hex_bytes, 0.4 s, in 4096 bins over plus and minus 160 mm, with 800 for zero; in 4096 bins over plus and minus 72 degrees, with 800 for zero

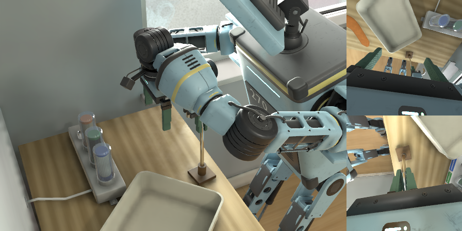R 79 982 1135, 2 100 -3, -85 -1 -53, 12. L -53 775 959, 0 100 0, -42 0 91, 110. Base. Camera 1201, -1 63 77, 100 1 0

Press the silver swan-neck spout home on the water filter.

76388E5467F88058CFFEE800800800800800800000800800800
